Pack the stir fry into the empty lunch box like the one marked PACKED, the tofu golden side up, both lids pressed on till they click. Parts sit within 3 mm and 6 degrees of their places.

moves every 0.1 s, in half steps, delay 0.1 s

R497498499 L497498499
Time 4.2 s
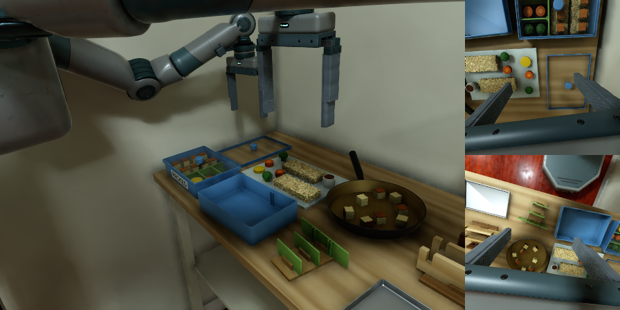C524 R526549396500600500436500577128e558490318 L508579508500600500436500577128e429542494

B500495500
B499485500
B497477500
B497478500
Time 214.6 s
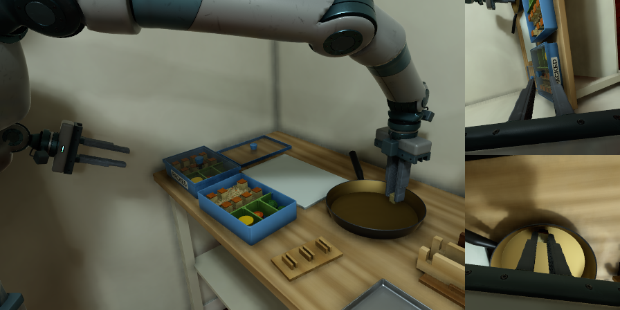C524 R596622435500600500533500406020e542506390 L419589461582544537461589478030e306593384

hold
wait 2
R496478495500496500500
R490460494500490500500
R477456484500470500500
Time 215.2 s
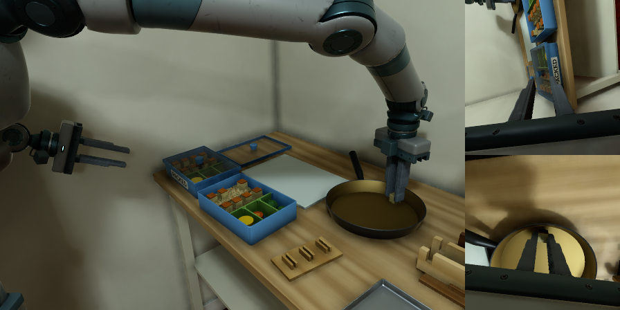C524 R596622435500600500533499406020e542506390 L419589461582544536461589478030e306593384

R461468474501448502500
R450486464501428502500
R443496461501420502500
R441502460500418500500
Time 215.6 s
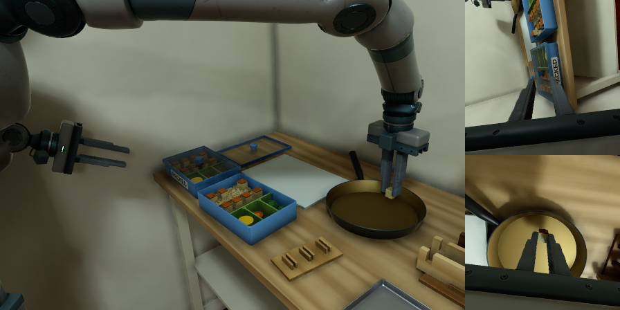C524 R591616431501600500557499418019e544497383 L419589461582544537461590478030e306593384

R441504460500416500500
R441504460500416500500
R442504459500418500500
R443506461500420500500
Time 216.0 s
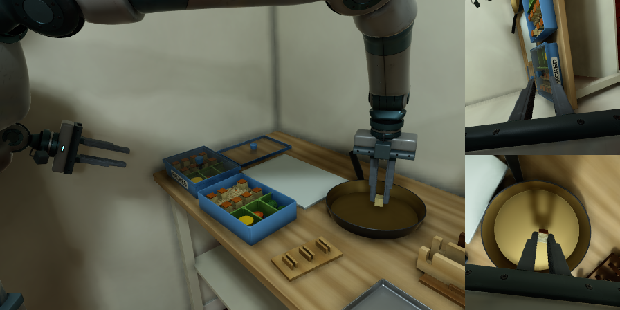C524 R581618424501600500590499457019e544489376 L419589461582544536461590478030e306593384

R446508462500424500500
R457518470498438501500
R470524479499458503500
R481522489499478503500
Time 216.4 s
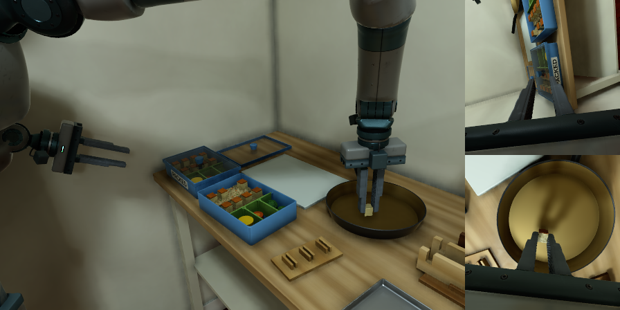C524 R572619418501600500600499502019e544484373 L419589461582544537461590478030e306593384

hold
hold
hold
hold
hold
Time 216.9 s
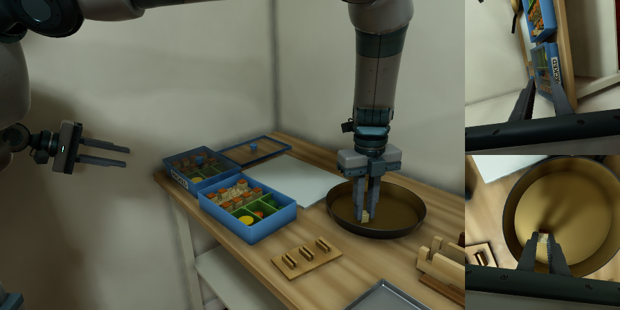C524 R570623417500600500599500512019e544486374 L419589461582544537461590478030e306593384

R497498499502500499511
hold
hold
R499496498
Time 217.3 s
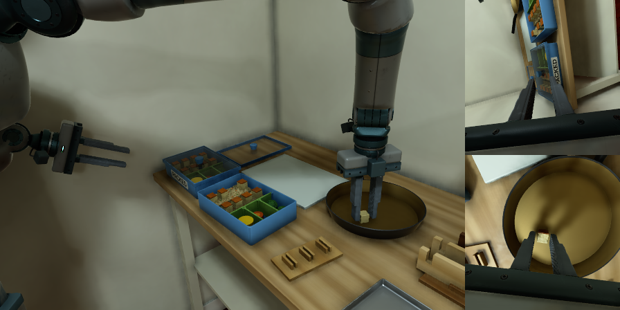C524 R570623417500600501599500512030e544486374 L419589461582544537461589478030e306593384

R499484498
R499462498
R496444502490500498500
R494436505477500498500
R495452513458500496500
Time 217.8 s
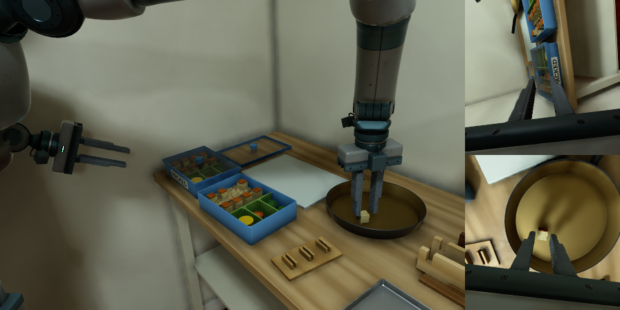C524 R570618417501600499599499512030e544482372 L419589461582544537461589478030e306593384

R498480519441500493500
R500508522427500491500
R499520525419500488500e478664635
R494518525421500489500
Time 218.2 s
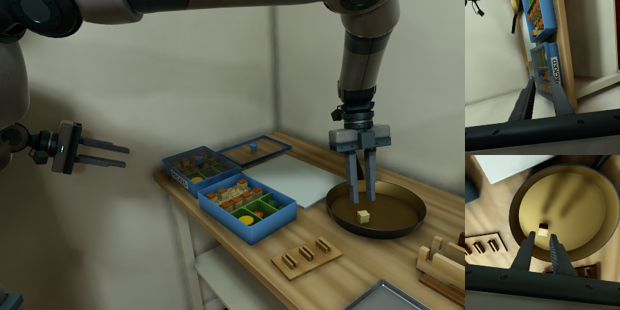C524 R570613420504595469599500513030e544493381 L419589460582544537461589478030e306593384

R492510524433500490500
R490504516452500492500
R492500506473500495500
hold
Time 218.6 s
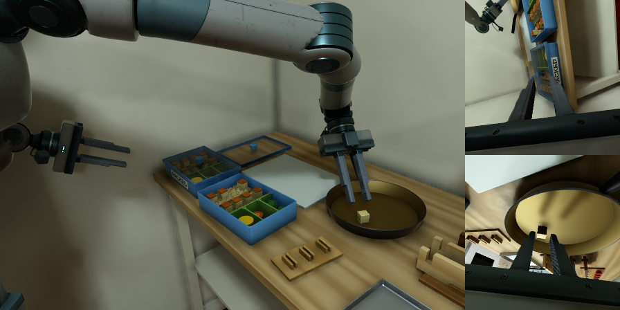C524 R569616424507574434599501512030e537517404 L419589461582545536461589478030e306593384

R499498498496498497500
hold
hold
R497498499500500500500
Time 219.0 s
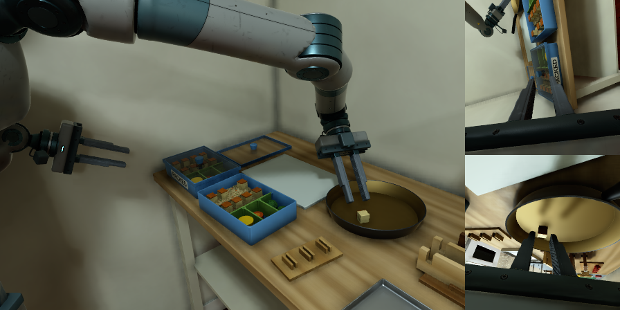C524 R569616424509571430599500512030e536520407 L419589460582544537461590478030e306593383

hold
R498502492500498500500
R500514482500494500500
R500526471500490500500
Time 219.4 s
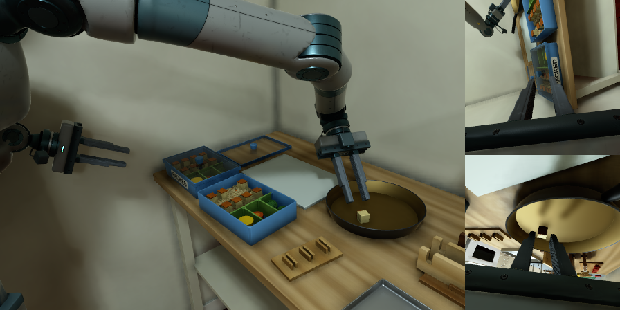C524 R569616424509571430599500513030e536520407 L419589461582544537461589478030e306593384

R501532466
R502528468
R503516479
R499506489
